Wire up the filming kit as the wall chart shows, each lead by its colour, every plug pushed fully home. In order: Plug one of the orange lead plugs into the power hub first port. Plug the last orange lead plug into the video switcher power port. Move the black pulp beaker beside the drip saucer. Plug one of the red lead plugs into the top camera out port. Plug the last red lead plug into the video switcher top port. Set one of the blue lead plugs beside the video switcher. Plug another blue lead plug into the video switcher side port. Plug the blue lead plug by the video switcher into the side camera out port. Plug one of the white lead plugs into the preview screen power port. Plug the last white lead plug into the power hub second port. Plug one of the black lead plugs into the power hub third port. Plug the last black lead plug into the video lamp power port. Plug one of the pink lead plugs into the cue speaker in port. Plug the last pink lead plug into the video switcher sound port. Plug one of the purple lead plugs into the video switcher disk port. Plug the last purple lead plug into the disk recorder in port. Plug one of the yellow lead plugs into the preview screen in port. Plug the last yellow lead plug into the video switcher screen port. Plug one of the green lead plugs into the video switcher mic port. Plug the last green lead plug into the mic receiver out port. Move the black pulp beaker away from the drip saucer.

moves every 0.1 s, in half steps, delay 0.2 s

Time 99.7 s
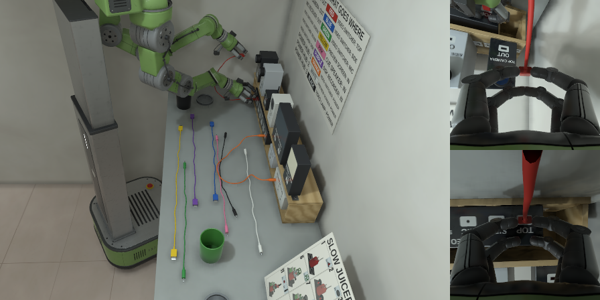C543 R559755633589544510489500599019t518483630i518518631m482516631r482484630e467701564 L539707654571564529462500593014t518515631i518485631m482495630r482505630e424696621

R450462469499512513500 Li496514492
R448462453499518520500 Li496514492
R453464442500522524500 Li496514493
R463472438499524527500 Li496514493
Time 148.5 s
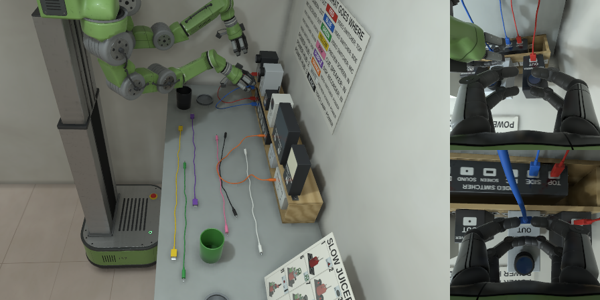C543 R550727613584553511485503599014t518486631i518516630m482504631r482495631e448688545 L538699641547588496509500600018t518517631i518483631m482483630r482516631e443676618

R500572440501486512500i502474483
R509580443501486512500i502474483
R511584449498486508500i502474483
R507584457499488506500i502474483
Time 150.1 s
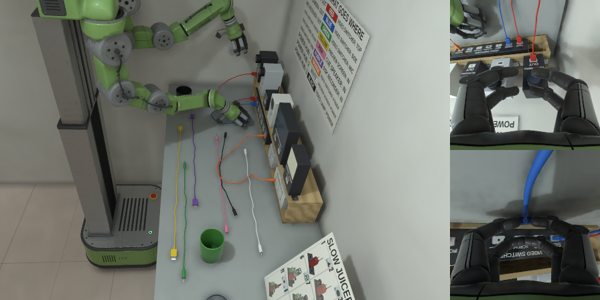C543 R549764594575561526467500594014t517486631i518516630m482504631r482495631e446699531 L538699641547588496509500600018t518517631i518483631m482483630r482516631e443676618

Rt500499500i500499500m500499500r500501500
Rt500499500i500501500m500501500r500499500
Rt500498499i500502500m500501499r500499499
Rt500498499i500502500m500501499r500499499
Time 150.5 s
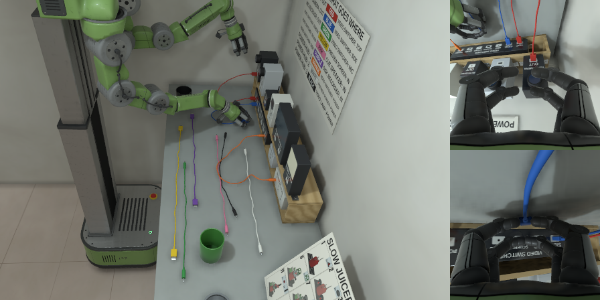C543 R549764594575561526467500594015t517485631i518517631m482505632r482494632e446699531 L538699641547588496509500600018t518517631i518483631m482483630r482516631e443676618

Rt500496500i500504500m500504499r500496499
Rt500492500i500509499m500514499r500486499
Rt501494500i500506499m500514499
Rt501499500i500502500r500491500
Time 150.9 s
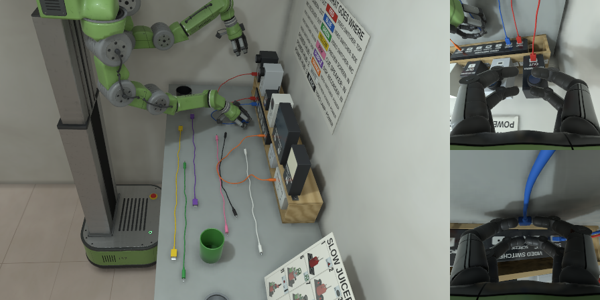C543 R549764594575561526467500594021t518482631i518520631m482508632r482492631e446699531 L538699641547588496509500600018t518517631i518483631m482483630r482516631e443676618

Ri500498500
Rt500502500i500496500m500501500r500499500
hold
hold
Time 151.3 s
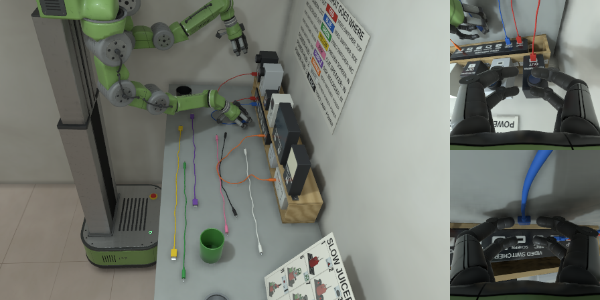C543 R549764594575561526467500594030t518478631i518524631m482521631r482479631e446699531 L538699641547588496509500600018t518517631i518483631m482483630r482516631e443676618

hold
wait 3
R498486497
R498470497499500503500
R494452495496500512500
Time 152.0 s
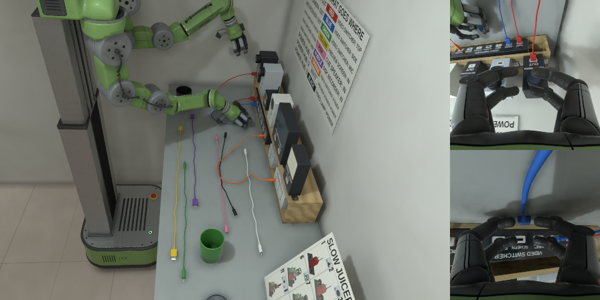C543 R549764594575561526467500594026t518479631i518521630m482521631r482479631e446699531 L538699641547588496509500600018t518517631i518483631m482483630r482516631e443676618

R489440495493502522500
R485440493489500530500
R483450492488500535500
R480462492488500535500
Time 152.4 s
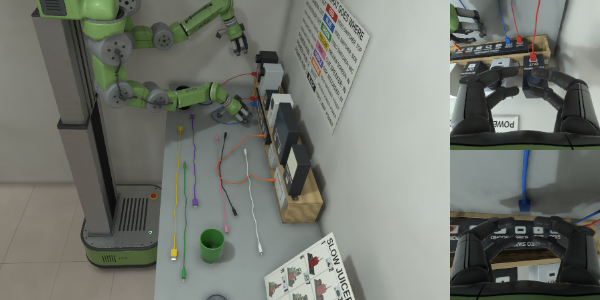C543 R547754593568569524468500595026t518479631i518521630m482521631r482479631e446693530 L538699641547588496509500600018t518517631i518483631m482483630r482516631e443676618

R480470492489500534500
R481478494490500528500
R484482494491500523500
R488488493494500516500
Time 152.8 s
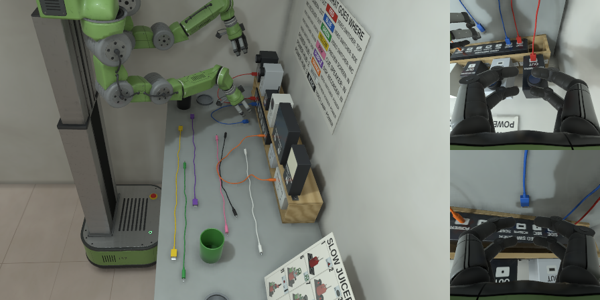C543 R543747591552583518467500595026t518479631i518521630m482521631r482479631e450687533 L538699641547588496509500600018t518517631i518483631m482483630r482516631e443676618

R494492495496500512500
hold
hold
R496500498
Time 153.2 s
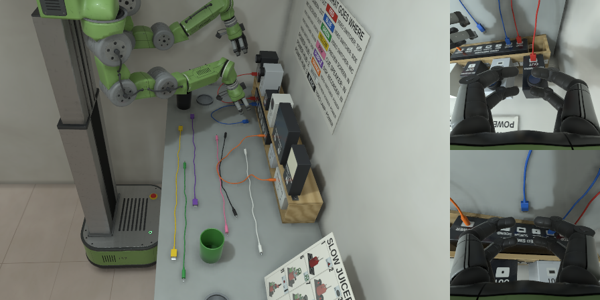C543 R541745591541590514467500594026t518479631i518521630m482521631r482479631e454682535 L538699641547588496509500600018t518517631i518483631m482483630r482516631e443676618

hold
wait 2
R502502499502500496500
R504508499503500491500
R508518502505500482500
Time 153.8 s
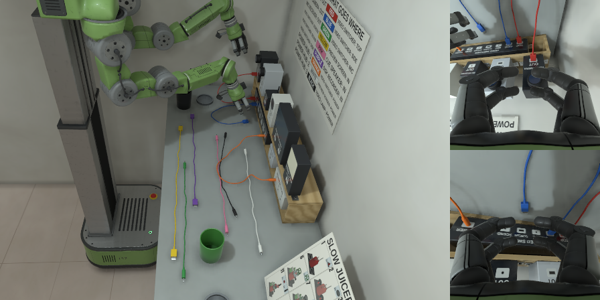C543 R541745591541590515467500594026t518479631i518521630m482521631r482479631e454682535 L538699641547588496509500600018t518517631i518483631m482483630r482516631e443676618

R512524504507498476500
R515530504511498470500
R517538503513500467500
R515544504512500465500
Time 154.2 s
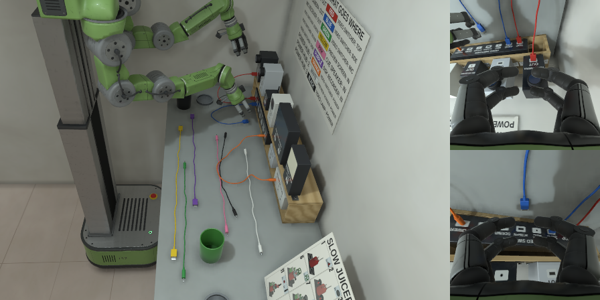C543 R544749592552584518467500594026t518479631i518521630m482521631r482479631e451686533 L538699641547588496509500600018t518517631i518483631m482483630r482516631e443676618

R513546505512498465500
R509546503511498470500
R506542501509498477500t500502500i500498500m500497500r500503500
R500530500505500487500t500505500i500495500m500495500r500505500
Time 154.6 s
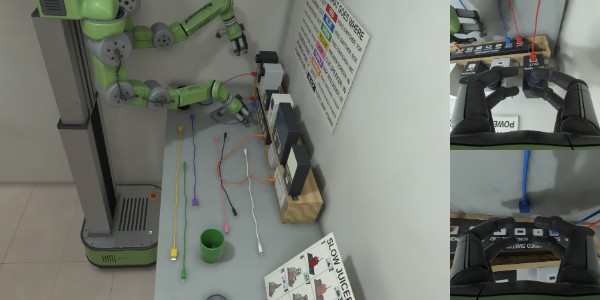C543 R548758593569568525466500594026t518479631i518521630m482521631r482479631e447695531 L538699641547588496509500600018t518517631i518483631m482483630r482516631e443676618

R497518499504500492500m500495500r500505500
R497508499t500504500i500495501m500495500r500505500
Rt500503500i500495500m500495500r500505500
Rt500498500i500501500m500495500r500505500
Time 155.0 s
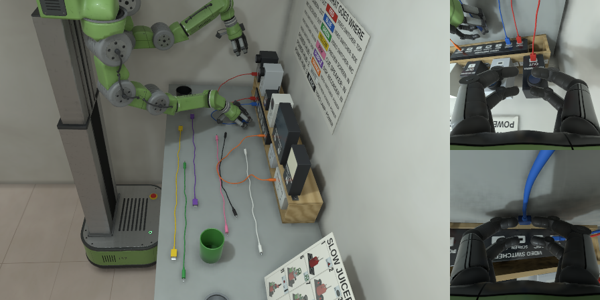C543 R549764594575560527466500594018t518483631i518517630m482516631r482484631e446699530 L538699641547588496509500600018t518517631i518483631m482483630r482516631e443676618

Rm500495500r500505500
Rm500495500r500505500
Rm500495500r500505500
Rm500495499r500505499
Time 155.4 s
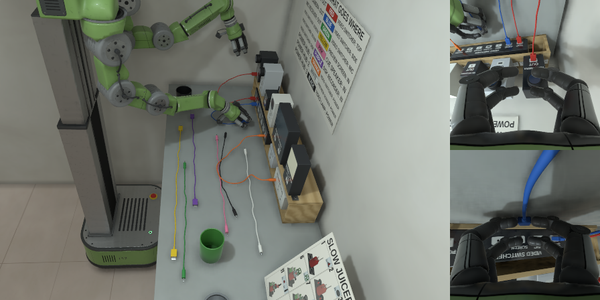C543 R549764594575560527466500594019t518482631i518517630m482511631r482489631e446700530 L538699641547588496509500600018t518517631i518483631m482483630r482516631e443676618

Rt500505499i500495498m500495497r500505497
Rt500512494i500484492m500487490r500513490
Rt500517490i500476485m500479483r500521483
R499498498t500513493i500481489m500483488r500517488
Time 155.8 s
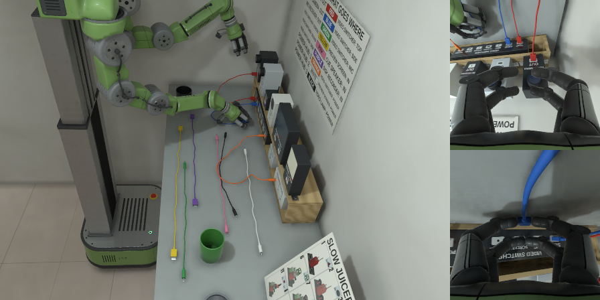C543 R549764594575560527466500594016t518484630i518516630m482506630r482494630e446700530 L538699641547588496509500600018t518517631i518483631m482483630r482516631e443676618

Rt500509496i500486494m500488493r500512493
Rt500507496i500488494m500490494r500510494
Ri500488494
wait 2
R496488498
R494474499498500501500
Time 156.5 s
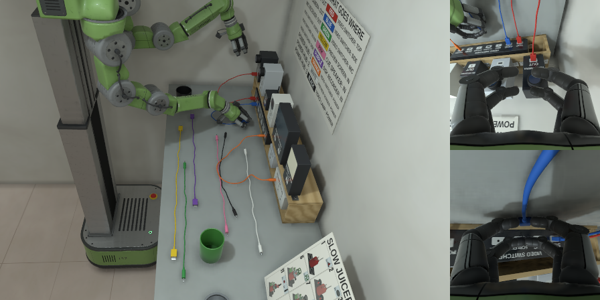C543 R549764594575560527466500594015t518485630i518516630m482506629r482494629e445700530 L538699641547588496509500600018t518517631i518483631m482483630r482516631e443676618

R489452505498504501500
R483434511498506501500
R478422525500510500500t501508496i500487493m500489493r500511493
R475418539502516499500t501510494i500484491m500486491r500514491
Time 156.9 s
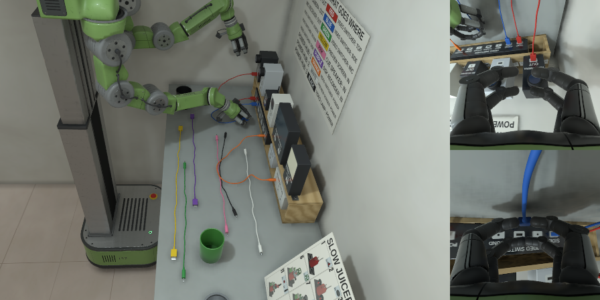C543 R547757594575561526467500595015t518485630i518516630m482506629r482494629e443698530 L538699641547588496509500600018t518517631i518483631m482483630r482516631e443676618

R473420552501520497500t500512493i500482489m500484489r500516489
R478426561501524494500t500513492i500480488m500482487r500518487
R494432562501524494500t500515491i500478486m500480485r500520485
R511442558501520494500t500514492i500478487m500481486r500519486
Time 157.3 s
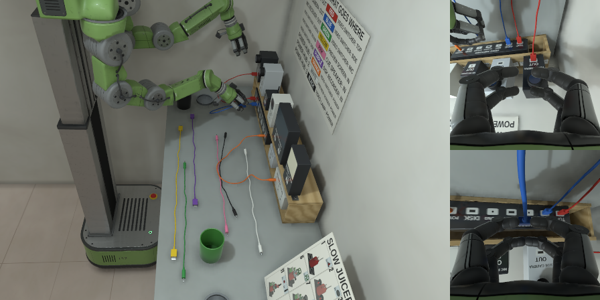C543 R543743601578560519476500597014t519485630i518516630m482506629r482494629e442695534 L538699641547588496509500600018t518517631i518483631m482483630r482516631e443676618

R528458541499514496500t499510495i500484491m500486491r500514491
R537474523501508497500t499507496i500488494m500490494r500510494
R532488507t500508496i500487493m500489493r500511493
R520494501t500510494i500484491m500486491r500514491
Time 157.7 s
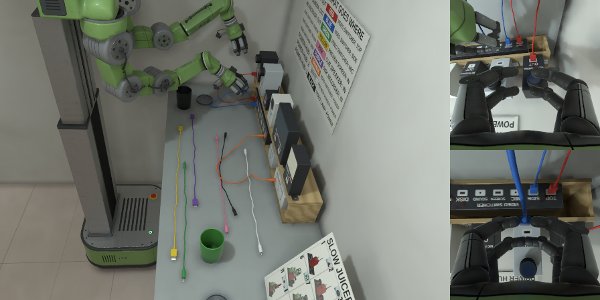C543 R545731613582557507491501600014t519485630i518516630m482506629r482494629e447688547 L538699641547588496509500600018t518517631i518483631m482483630r482516631e443676618

R508498497t500509495i500485492m500487492r500513492
Rt500507496i500488494m500490494r500510494
hold
hold
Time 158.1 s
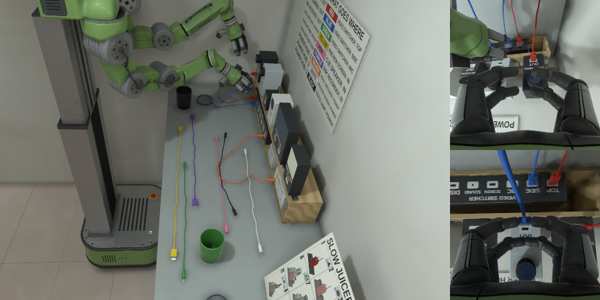C543 R551730614582557506492500600014t518485630i518516630m482506629r482494629e451685550 L538699641547588496509500600018t518517631i518483631m482483630r482516631e443676618

hold
hold
hold
R503494498500498500500
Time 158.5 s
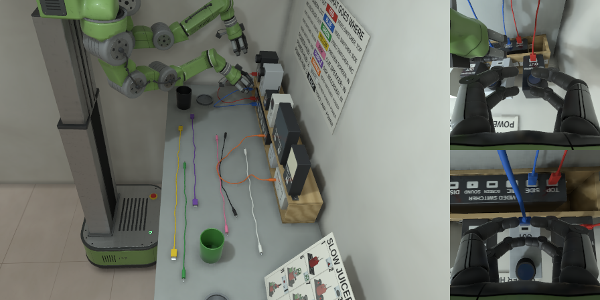C543 R551730615582557506492500600014t518485630i518516630m482506629r482494629e451685550 L538699641547588496509500600018t518517631i518483631m482483630r482516631e443676618

R511490498502494499500
R519488499503492498500
R523488499503492501500
R522490500503494501500
R513494498
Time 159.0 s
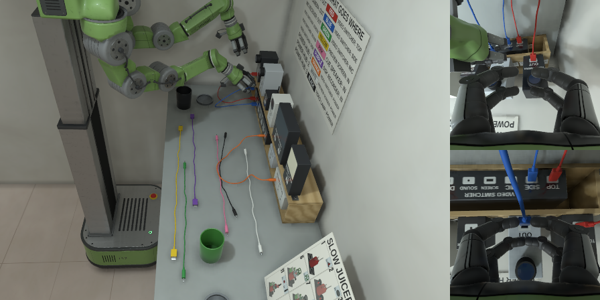C543 R553729615582556510489499599014t518485630i518516630m482506629r482494629e452685549 L538699641547588496509500600018t518517631i518483631m482483630r482516631e443676618

R503498498
hold
hold
R501498497
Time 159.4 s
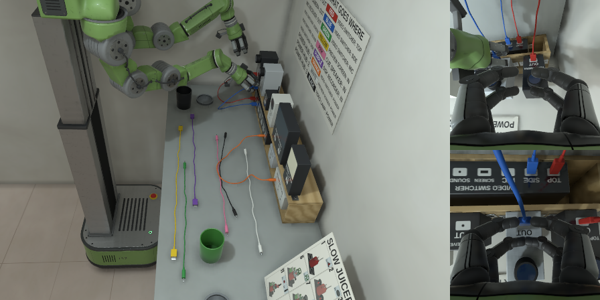C543 R557728615582556512486498599014t518485630i518516630m482506629r482494629e454684549 L538699641547588496509500600018t518517631i518483631m482483630r482516631e443676618

R505498497
R509498496
R508500497
R508498497
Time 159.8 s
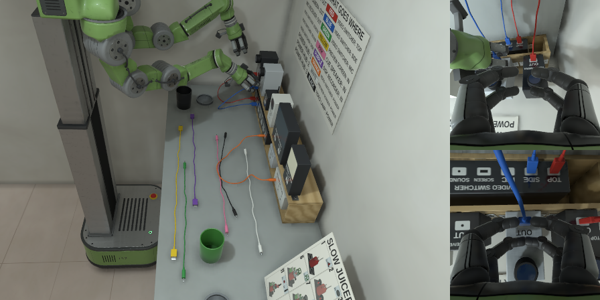C543 R557727615582556512486498599014t518485630i518516630m482506629r482494629e455683550 L538699641547588496509500600018t518517631i518483631m482483630r482516631e443676618

R506496498501500497500
R503496498502500492500t500509495i500486492m500488492r500512492
R502496499501500484500t500511494i500483490m500485490r500515490
R500496500503500479500t500512493i500481489m500483488r500517488
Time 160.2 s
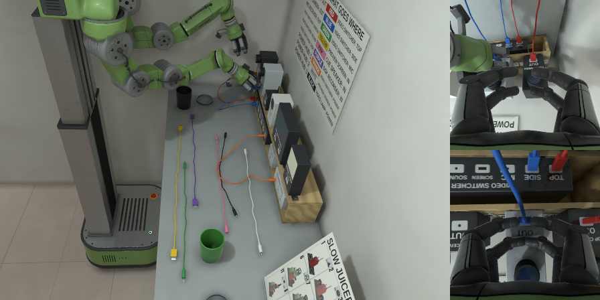C543 R559728615583555512486499599014t518485630i518516630m482506629r482494629e456683550 L538699641547588496509500600018t518517631i518483631m482483630r482516631e443676618

R501496502504500481500t500514492i500478487m500481486r500519486
R503494501503500486500t500516490i500476484m500479483r500522483
R506494501t500517489i500474482m500477481r500524481
hold
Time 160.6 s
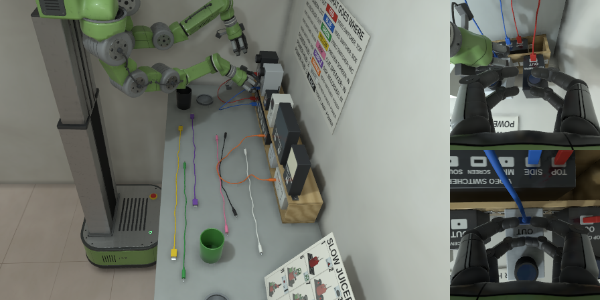C543 R559728615588546513486499599014t519485630i518516630m482506629r482494629e454687549 L538699641547588496509500600018t518517631i518483631m482483630r482516631e443676618

R507494500r500522482
R507494500
hold
hold
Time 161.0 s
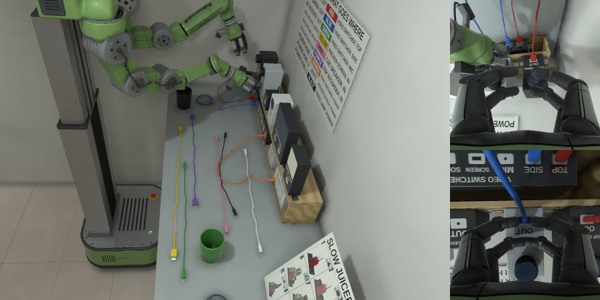C543 R559727615589544513486499599014t519485630i518516630m482505629r482495629e454687549 L538699641547588496509500600018t518517631i518483631m482483630r482516631e443676618

R508494502
R511492502
R514490503499500498500
R514492503
R516492501
R516494501
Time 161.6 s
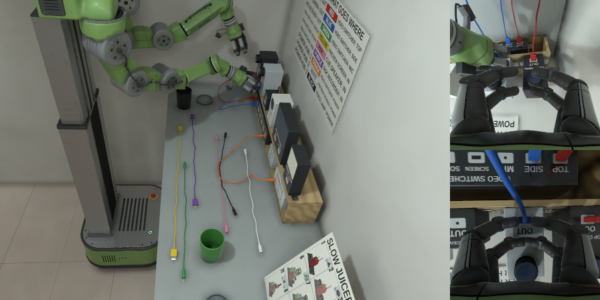C543 R560727615589544512486500599014t519485629i518516630m482505629r482495629e454687550 L538699641547588496509500600018t518517631i518483631m482483630r482516631e443676618

hold
R513494501
hold
hold
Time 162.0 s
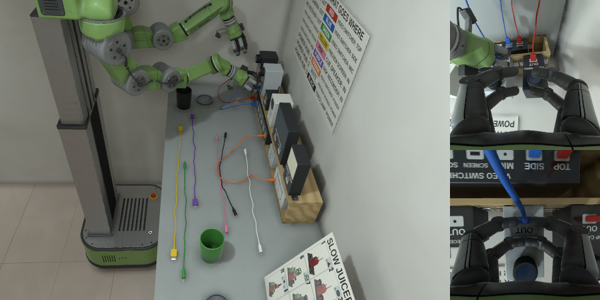C543 R561727615589544512486500599014t519485630i518516629m482505629r482495629e455686551 L538699641547588496509500600018t518517631i518483631m482483630r482516631e443676618

hold
R508494502
R510494500i501474483
hold
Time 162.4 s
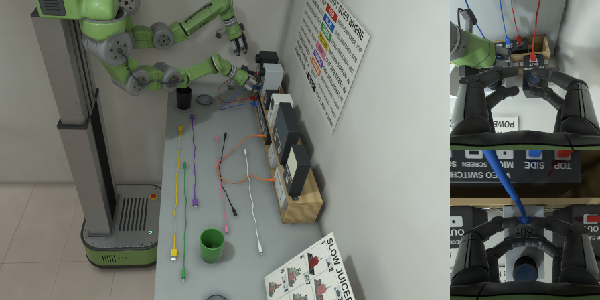C543 R561727615589544512486500599014t519485630i518516629m482505629r482495629e455686551 L538699641547588496509500600018t518517631i518483631m482483630r482516631e443676618

Ri501474483
Ri501474483
Ri501474483
Ri501474483
Ri502474483
Rt499514492i501479488m500482487r500518487
R504494499t500505498i500492497m500493497r500507497
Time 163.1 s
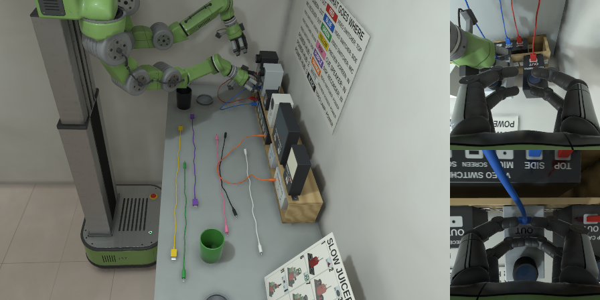C543 R561727615589544512486500599015t519485630i518516629m482505629r482495629e456686551 L538699641547588496509500600018t518517631i518483631m482483630r482516631e443676618

R500494500t500499500i500500501m500500501r500500501
R497494499i500501500m500501500r500499500
Rt500498500i500502500m500501499r500498499
Rt500498500i500502500m500501499r500498499
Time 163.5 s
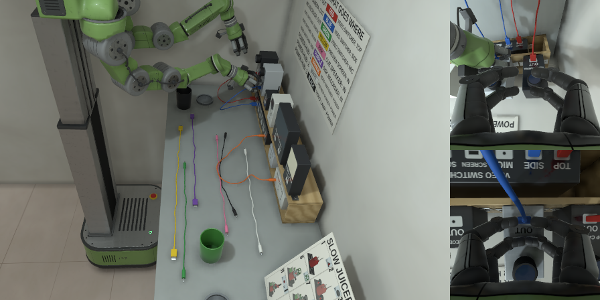C543 R561727616589544512486500599016t519483630i518516630m482506630r482494630e455686550 L538699641547588496509500600018t518517631i518483631m482483630r482516631e443676618

R499496498t500497500i500503500m500502500r500497500
Rm500502500
Rt500500499i500500499
Rt500502500i500498500r500498501
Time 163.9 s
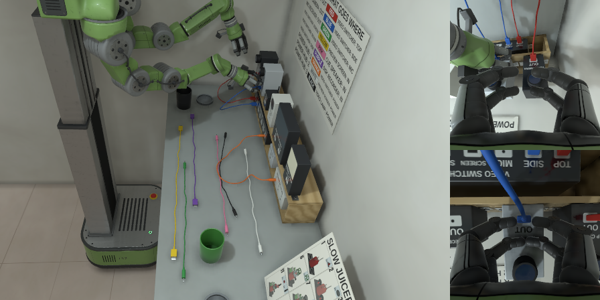C543 R561726616589543512486500599022t519481630i518519630m482508629r482492629e455686550 L538699641547588496509500600018t518517631i518483631m482483630r482516631e443676618

Ri500496500
R496498498r500498500 Lt500501500i500499500m500499500r500502500
R488492496t500501500
R476484493r500499500 Lr500501500
R451474485501504502500r500501500 L495500496500496500500t500501500
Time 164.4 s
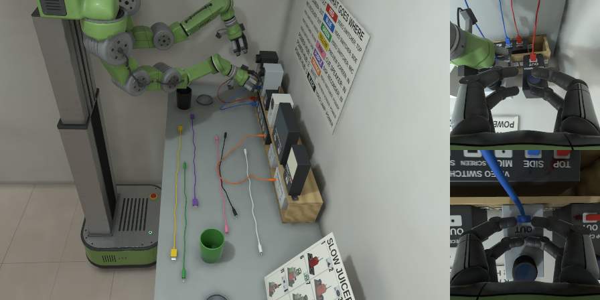C543 R561726616589543512486500599019t519482630i518516630m482509629r482490629e455686550 L538699641547588496509500600018t518517631i518483631m482483630r482517631e443676618

R431470474499508503500t500499500i500501500m500504500r500498500 L493504493500492500500
R422482454499514506500t500499500i500502500m500508501r500493501 L488508489500484500500
R421500438500520507500 L485514486500476500500
R430522426500526510500m500505501e473512478 L484520484502470499500e485530481
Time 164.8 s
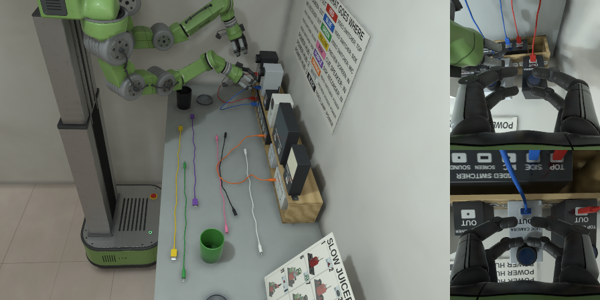C543 R552722613589544510488500599017t519482630i518516630m482510629r482490629e448689546 L538700641547588497506500600020t518518631i518482631m482482630r482518631e442677618

R446538421500530510500t499500501i500501501r500497501e471512471 L483524482502466499500e485530481
R454546415501532512500e478516471 L482526484500464500500e482520481
R459544412500532514500 L482526484500464500500e480514482
R464534408501534516500 L480524485500464500500
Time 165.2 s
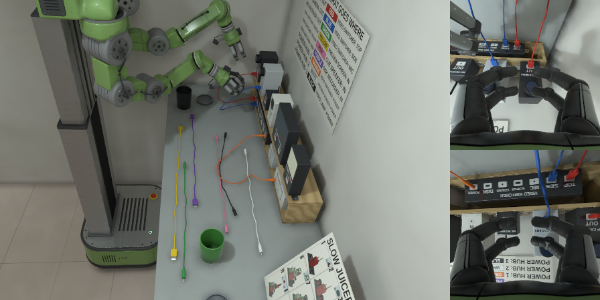C543 R538726599586550496505499600020t519481630i518518630m482517630r482483630e439693538 L535704638547588507485500599020t518518631i518482631m482482630r482518631e438682614

R466526404504534517500 L479524483500466500500
R471516404505534518500 L478524481501466502500
R475510403505536518500 L480524482501464502500
R481502404508536519500 L480524482500464500500
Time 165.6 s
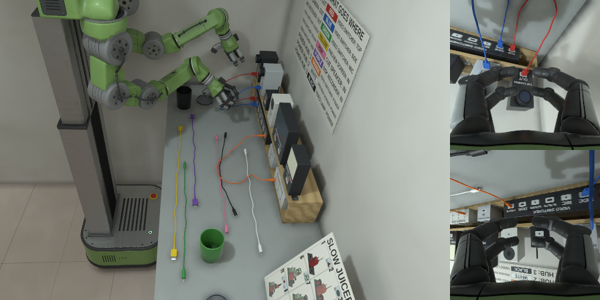C543 R530733580578559479527499596021t518481631i518518631m482517630r482482631e435695531 L531709635544588519460500592020t518518631i518482631m482482630r482518631e434684610

R483498405508534519500 L480524482500466500500
R485494404510534518500 L479526483500466500500
R487492403510534518500 L479524483500464500500
R488492401510534515500 L476524483500464500500
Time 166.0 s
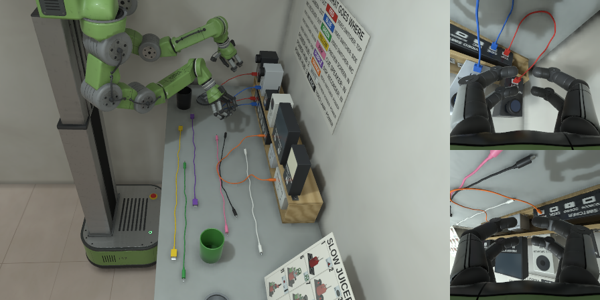C543 R524735557560572464552499586021t518481631i518518631m482517630r482482631e433694523 L526716632536588531435500576020t518518631i518482631m482482630r482518631e431686607

R493492401509536513500 L478524481500466500500
R496496399511536512500 L478526481500466500500
R498496397510536510500 L479524483500464500500
R499496396510536510500 L479524483501464502500
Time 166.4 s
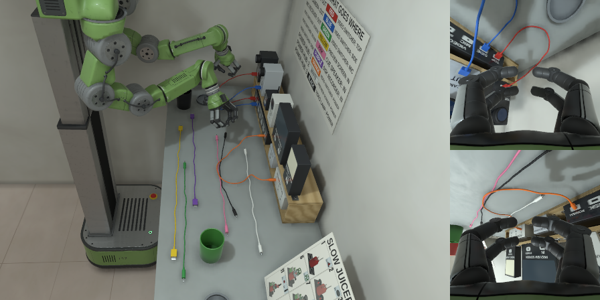C543 R522734536543580458571499570021t518481631i518518631m482517630r482482631e433692518 L522721629527588539418500557020t518518631i518482631m482482630r482518631e430686605

R502498397510536508500 L478524481500466500500
R503500398509536506500 L478524481500466500500
R502500404505534504500 L479522483500468500500
R504498417504530502500 L483518485500472500500
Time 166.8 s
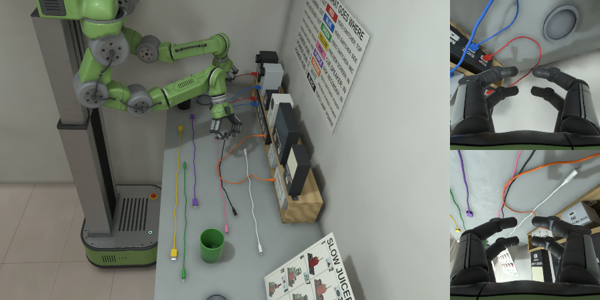C543 R522733517528585456585499553021t518481631i518518631m482517630r482482631e434691514 L518726626517588544407500537020t518518631i518482631m482482630r482518631e431685604

R504498434504524502500 L485514489498478501500
R503500454503516501500 L488508493498486501500
R501500473502510499500 L492504496500492500500
R499498488500506500500 L494502499500496500500
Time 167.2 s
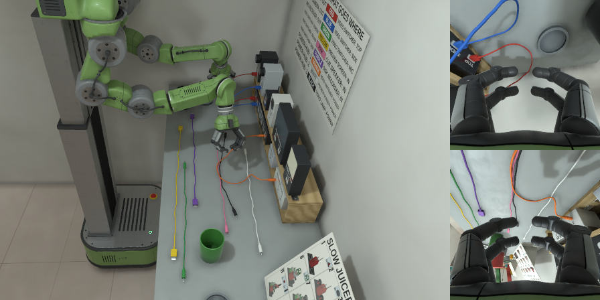C543 R523734499516588455594500533021t518481631i518518631m482517630r482482631e438689512 L514730622508588547401500517020t518518631i518482631m482482630r482518631e433684603

hold
hold
hold
hold
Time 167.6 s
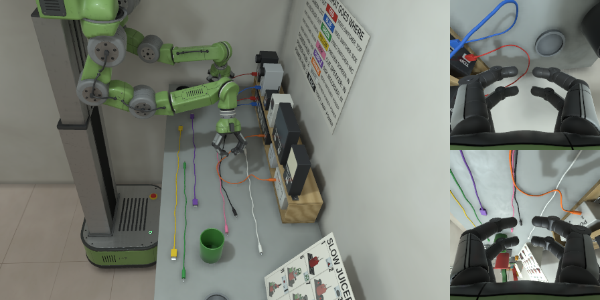C543 R523734496513588455596500528021t518481631i518518631m482517630r482482631e440689511 L513731622506588547401499513020t518518631i518482631m482482630r482518631e433684602

hold
R497500502
R498500504 L498500501
hold
hold
